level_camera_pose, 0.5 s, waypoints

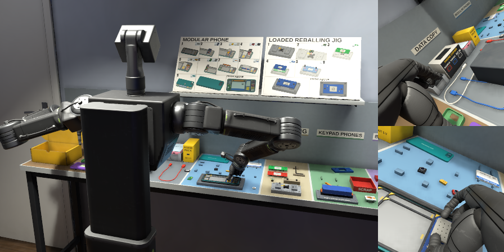R 182 646 1446, -36 93 11, 29 0 96, 16, tips 15 19 91, 15 58 92, 6 37 53, -8 34 48, -18 34 43. L -487 496 1585, 33 94 5, -72 29 -64, 81, tips 13 10 103, 18 -89 104, 3 -89 105, -11 -90 102, -24 -88 86. Base. Camera 667, 0 26 96, 100 0 0
R545661612464593511529500596016t500500500i500500500m500500500r500500500l500500500 L378624646533594505428529436081t500500500i500500500m500500500r500500500l500500500 B500500500

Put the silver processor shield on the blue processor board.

R545662612464593511529500596024t499494500i499505500r500499500
